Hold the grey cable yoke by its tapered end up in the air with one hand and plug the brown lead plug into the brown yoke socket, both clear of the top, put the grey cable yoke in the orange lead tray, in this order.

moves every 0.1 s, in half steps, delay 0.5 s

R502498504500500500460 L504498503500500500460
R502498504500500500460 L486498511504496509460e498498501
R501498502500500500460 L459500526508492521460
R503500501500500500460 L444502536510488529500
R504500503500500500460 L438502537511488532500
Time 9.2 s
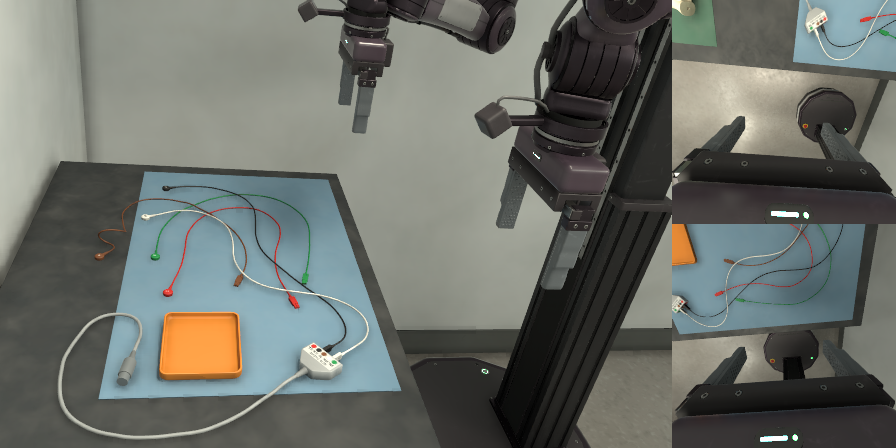C530 R516584488500600500484500599110e577553551 L562584397500600500484500599110e631494382

R502498504500500500460 L438500537514488533460
R502498504500500500471 L438500537514488533460
L438500537513486531460e515532513
L436500538511486532462e511534514
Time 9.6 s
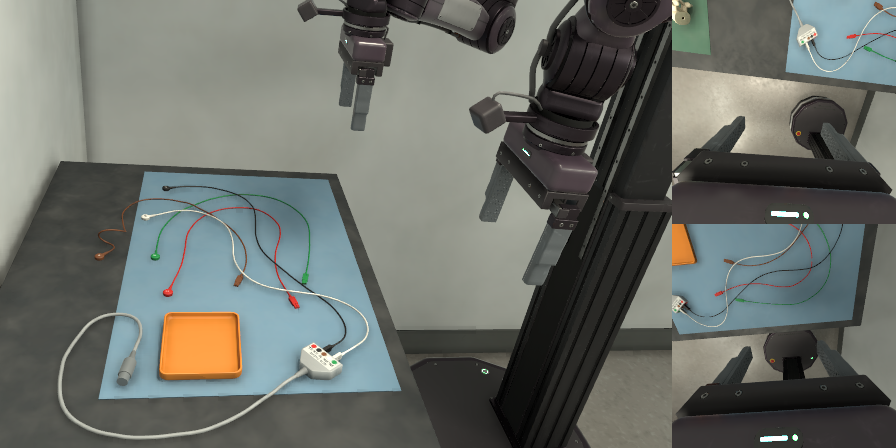C530 R516584488500600500484500599086e577553551 L556585401490599504480494598105e632495383

L432500540512484530500
L427504542513480527500
L421506543511474523500
L418510547512470516500
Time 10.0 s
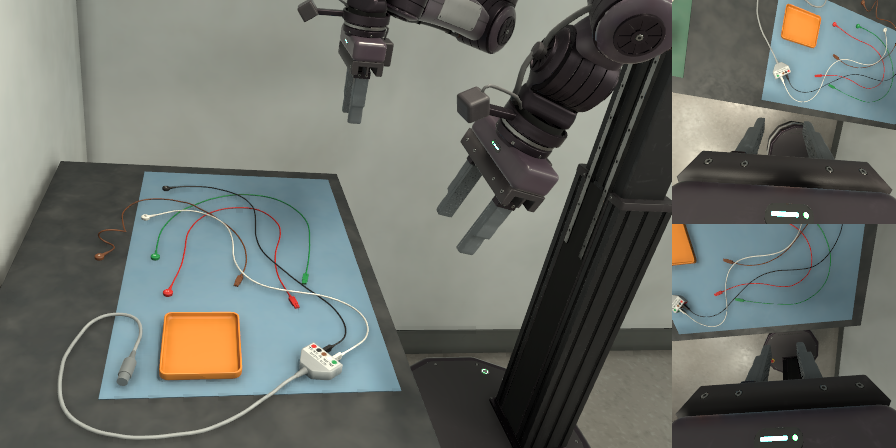C530 R516584488500600500484500599035e577553551 L542586408466593511474479594047e636503386

L420512546512468505500
L426514545510468497500
L435516540508470489500
L444516536508470485500
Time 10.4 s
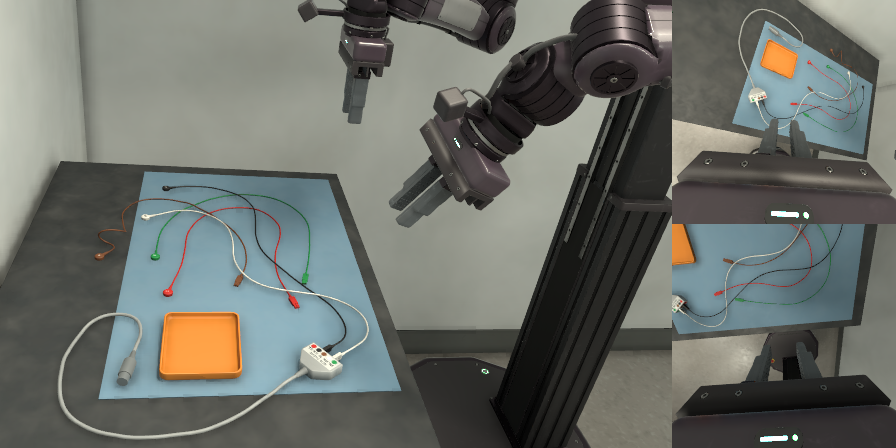C530 R516584488500600500484500599035e577553551 L526587417446583513467465587017e636511389

R503498501 L451516533506472481500
L459516529507474477500
L462514527507474477500
L464514526506474475500
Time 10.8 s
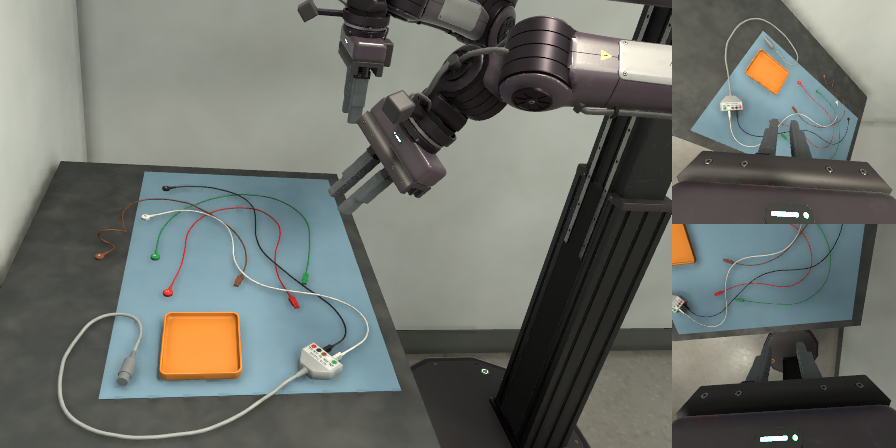C530 R516584488500600500484500599035e577553551 L509590426442581506448457574017e626530398

L466514526506476475500
L466512526506476475500
L467512527506476475500
L467512527506476475500
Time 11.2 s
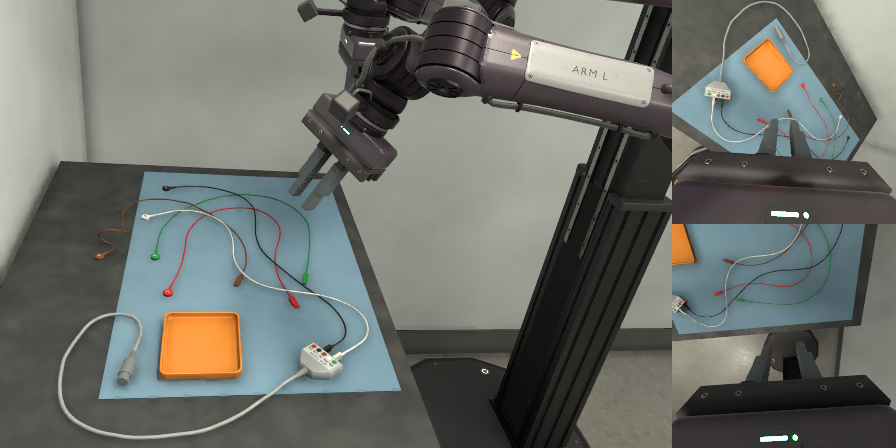C530 R516584488500600500484500599035e577553551 L498594432455589500427463558017e606542410

L466512526506474475500e415468559
L467512527506476475500e422460558
L474510528505480478500e432456542
L479506521502482481500e443454525
